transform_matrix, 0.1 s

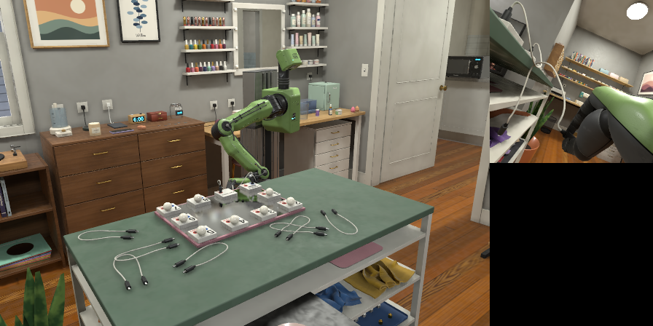R 166 -635 739, -1 -71 -71, -30 -67 68, 0, tips 15 37 124, 16 59 125, 7 45 63, -10 43 56. Base. Camera 1231 -1893 1415, -59 76 -29, 79 61 -2
matrix: 0.952 -0.305 -0.012 0.166 -0.223 -0.669 -0.709 -0.635 0.208 0.678 -0.705 0.739; gripper: 0.000; thumb: 0.015 0.037 0.124; index: 0.016 0.059 0.125; middle: 0.007 0.045 0.063; ring: -0.010 0.043 0.056
base: 0.000 0.000 0.000

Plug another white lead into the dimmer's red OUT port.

matrix: 0.952 -0.305 -0.013 0.165 -0.225 -0.672 -0.706 -0.635 0.207 0.675 -0.708 0.768; thumb: 0.016 0.050 0.119; index: 0.018 0.047 0.121; middle: 0.007 0.045 0.062
